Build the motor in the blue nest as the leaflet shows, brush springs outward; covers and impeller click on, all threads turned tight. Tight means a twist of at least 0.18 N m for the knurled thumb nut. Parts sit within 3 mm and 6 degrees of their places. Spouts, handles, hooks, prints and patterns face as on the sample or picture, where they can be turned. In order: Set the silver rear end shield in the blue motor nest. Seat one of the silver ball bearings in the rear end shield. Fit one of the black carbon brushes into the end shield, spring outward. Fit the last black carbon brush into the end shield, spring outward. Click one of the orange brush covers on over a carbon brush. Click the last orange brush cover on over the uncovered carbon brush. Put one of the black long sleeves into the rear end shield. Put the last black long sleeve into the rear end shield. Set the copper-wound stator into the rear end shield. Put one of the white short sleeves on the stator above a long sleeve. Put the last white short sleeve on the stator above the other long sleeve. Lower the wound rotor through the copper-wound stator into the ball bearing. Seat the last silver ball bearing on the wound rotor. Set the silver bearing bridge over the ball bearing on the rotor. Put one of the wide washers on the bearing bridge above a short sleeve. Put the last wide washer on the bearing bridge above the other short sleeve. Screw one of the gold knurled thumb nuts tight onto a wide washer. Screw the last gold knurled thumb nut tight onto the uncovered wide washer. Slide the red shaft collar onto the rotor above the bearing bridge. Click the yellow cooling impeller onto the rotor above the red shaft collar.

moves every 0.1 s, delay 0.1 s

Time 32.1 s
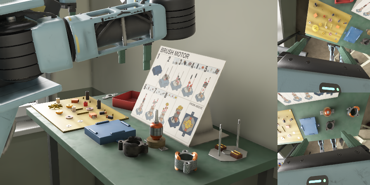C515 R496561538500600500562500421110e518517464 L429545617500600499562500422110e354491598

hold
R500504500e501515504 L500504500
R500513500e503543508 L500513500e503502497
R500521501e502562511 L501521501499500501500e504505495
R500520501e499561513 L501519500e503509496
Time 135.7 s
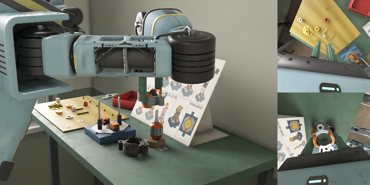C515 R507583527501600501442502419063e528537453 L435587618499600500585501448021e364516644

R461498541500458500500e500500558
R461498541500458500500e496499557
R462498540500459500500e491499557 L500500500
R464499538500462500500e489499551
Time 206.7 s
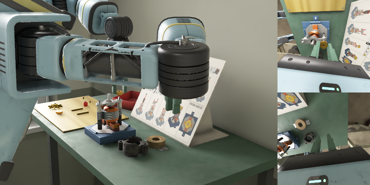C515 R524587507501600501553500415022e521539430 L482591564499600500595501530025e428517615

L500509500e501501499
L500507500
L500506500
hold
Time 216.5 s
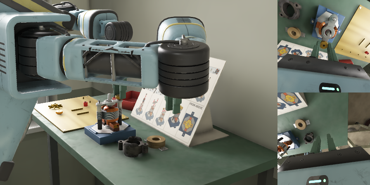C515 R524587507501600501552500415022e521539430 L482595564499600501455499589025e429532619

L499500500500557500500
L499500500500556500500e500501500
L499500500500553500500
L499500500500534500500
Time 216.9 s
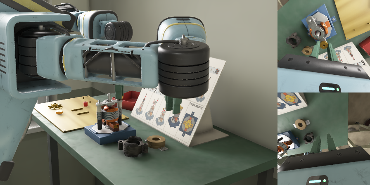C515 R524587507501600501552500415022e521539430 L482595564500600500535500594025e429533619

hold
L499500500500502500500
hold
hold
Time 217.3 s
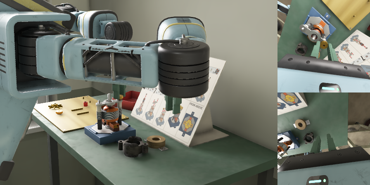C515 R524587507501600501553500415022e521539430 L482595564499600500554500584025e429534619

L500500500500488500510
L500500500500474500508
L500500501500460500500e500497500
L500500501500449500500
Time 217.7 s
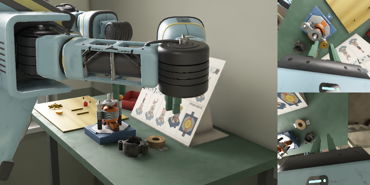C515 R524587507501600501553500415022e521539430 L482595564499600500531500595033e429533619

L500500500500444500500
L500500499500443500500e501497499
L500500500500443500500
L500500500500443500500e500493499
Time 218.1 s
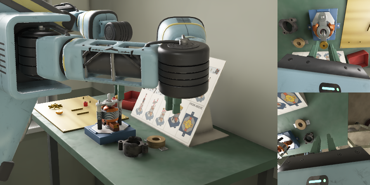C515 R524587507501600501553500415022e521539430 L482595564500600501452499588033e429532619

L500499500500444500500
L500500500500444500500
L500501500500443500500e501496498
L500500500500443500500
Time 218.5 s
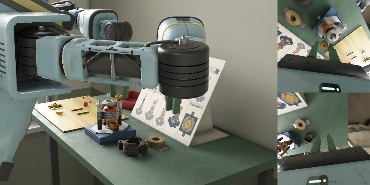C515 R524587507501600501552500415022e521539430 L482595564499600501403499523033e429530618

L500500500500443500500
L499501500499443501500e500498500
L500500500500443500500
L500499500500443500500e500493499
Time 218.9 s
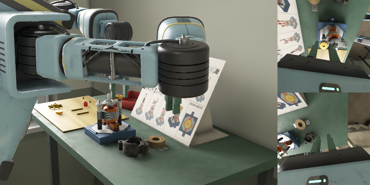C515 R524587507501600501553500415022e521539430 L482595564499600500418499443033e429529618

L500499499500444500500
L500500500500444500500
L500500500500443500500e500495499
L500500500500443500500
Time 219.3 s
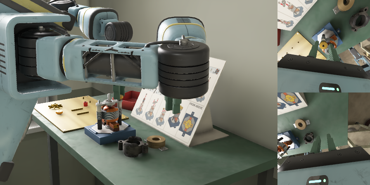C515 R524587507501600501553500415022e521539430 L482595564499600501487501401033e429527618

L500500500500443500500e500491498
L500500500500443500500
L500499500500443500500
L500500500500443500500e499494499
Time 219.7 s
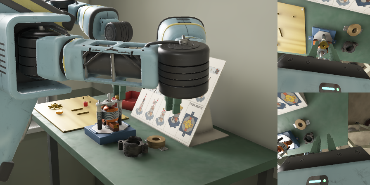C515 R524587507501600501552500415022e521539430 L482595564499600501565501424033e429524617

L500500500500443499500
L500500500500444499500e500491497
L500501500499444500500
L500500499499447500500e499491498
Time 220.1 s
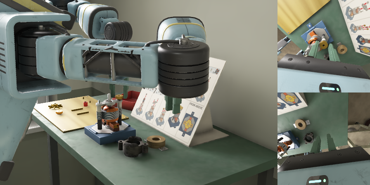C515 R524587507501600501553500415022e521539430 L482595564499600501600501498033e429521616

L500499500500466500500
L500500500500487500500
L500501500
hold
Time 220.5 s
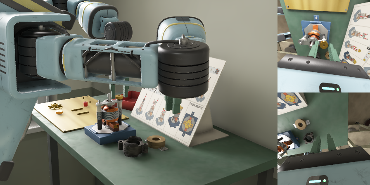C515 R524587507501600501552500415022e521539430 L482595564499600500592500538033e429519616

L500500500500503500481
L500500500500512500500
L500500500500524500500
L500500500500539500500
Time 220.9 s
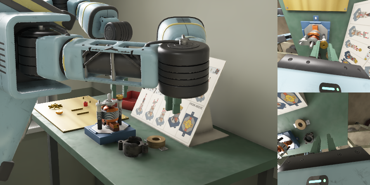C515 R524587507501600501553500415022e521539430 L482595564499600500596501527025e429520616

L500500500500551500500e499506503
L500500500500556500500
L500500500500557500500
L501500500500557500500e500507502
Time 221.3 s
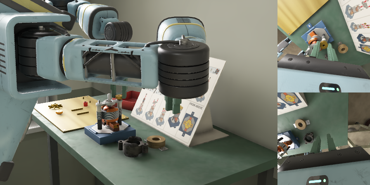C515 R524587507501600501553500415022e521539430 L482595564499600500593501464025e429523617

L501500500500557500500
L501500500500556500500e500504501
L501500500500557500500
L501500500500557500500
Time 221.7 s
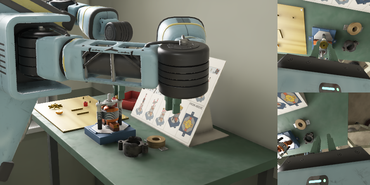C515 R524587507501600501553500415022e521539430 L482595564499600500526501403025e429526618

L501500500500557500500e500505501
L501500500500557500500
L501500499500557500500e500502500
L501500499500557500500
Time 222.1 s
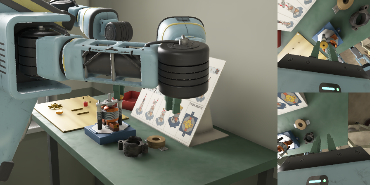C515 R524587507501600501553500415022e521539430 L482595564498600501454500411025e429528618

L501500499500557500500
L500500499500557500500
L500500499500557500500e500503501
L500500499500557500500
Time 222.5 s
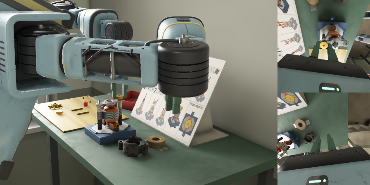C515 R524587507501600501553500415022e521539430 L482595564499600501401499485025e429530618

L500500499500557500500e500501500
L500500499500557500500
L499500499500557500500
L499500499500557500500e500504501
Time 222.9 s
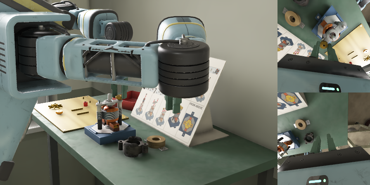C515 R524586507501600501552500415022e521539430 L482595564499600501416499555025e429531618

L499500499500557500500
L499500499500557500500e500501500
L499500500500557500500
L499500500500557500500
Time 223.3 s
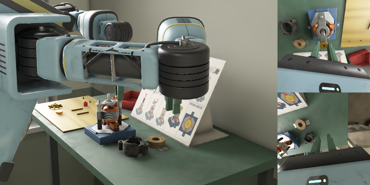C515 R524587507501600501553500415022e521539430 L482595564500600501495499600025e429533619

L499500500500553500500
L499500500500534500500e500499500
hold
hold
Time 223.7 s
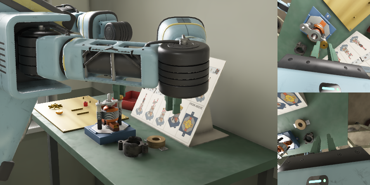C515 R524587507501600501552500415022e521539430 L482595564500600500553500585025e429534619

hold
L500500500500488500510
L500500500500475500508
L500500500500460500500
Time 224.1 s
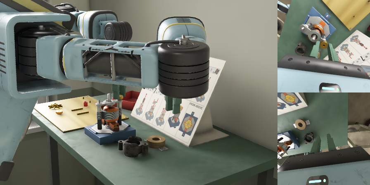C515 R524587507501600501553500415022e521539430 L482595564500600500549500587035e429533619

L500500500500449500500e501498499
L500500500500444500500
L500500500500444500500e500494499
L500500500500443500500
